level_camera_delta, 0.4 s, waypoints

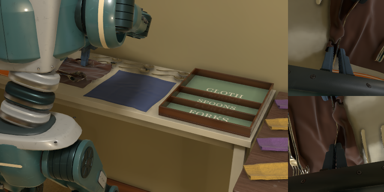R -233 695 1612, -18 98 9, 42 0 91, 4. L -328 704 1673, 12 99 -6, -43 -1 -90, 13. Base. Camera 719, 0 46 89, 100 -1 0

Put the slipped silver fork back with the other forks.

R506491497498500496501 L500502500500500500501 B500500500
